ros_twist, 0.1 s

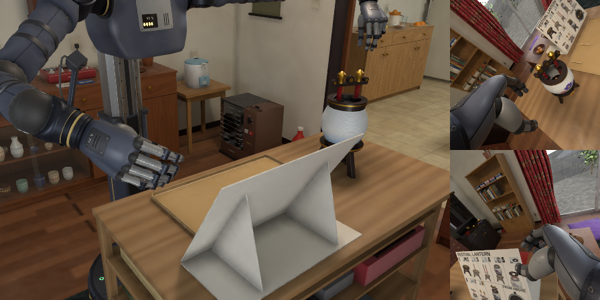R 655 -381 326, 18 86 -48, 98 -20 1, 34, tips 15 23 125, 21 71 125, 4 71 125, -12 72 122, -28 74 109. L 528 548 383, 0 0 -100, -77 64 0, 60, tips 15 -9 125, 24 -84 126, 6 -84 125, -9 -40 65, -21 -39 60. Base. Camera 1157 -757 618, -64 65 -41, 71 70 1

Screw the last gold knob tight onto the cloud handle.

finished: true
